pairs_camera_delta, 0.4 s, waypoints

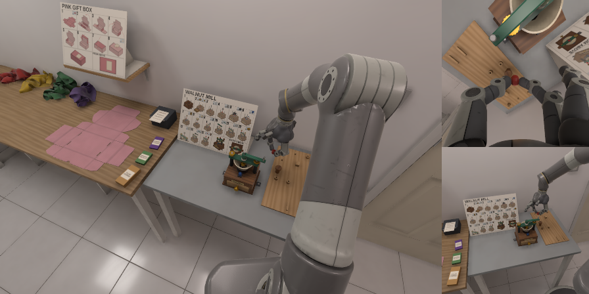R 243 12 951, -1 63 77, -44 -70 56, 13, tips 0 -20 175, 30 95 176, 0 17 177, -30 95 176. Base. Camera 901, 0 -67 -74

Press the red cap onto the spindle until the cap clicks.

position x=-86 y=-19 z=-50 rotation rx=-0.6 ry=+1.1 rz=+1.6 grip=-13 thumb thumb_x=+0 thumb_y=+12 thumb_z=-5 index index_x=+0 index_y=+1 index_z=+0 middle middle_x=+0 middle_y=-18 middle_z=-8 ring ring_x=+0 ring_y=+0 ring_z=+0 | base forward=+0 left=+0 turn_left=+0.0
